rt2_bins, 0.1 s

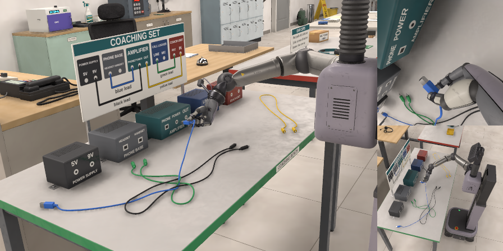R 569 3 76, 26 96 -8, 0 -8 -100, 0, tips 15 31 104, 13 50 106, 5 33 54, -9 36 47. Base. Camera -219 1107 546, 55 -76 -34, -82 -57 -6

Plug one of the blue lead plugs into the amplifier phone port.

0 132 128 126 128 126 128 255 128 128 128 128 128 128 128 128 128 128 128 128 128 128 128
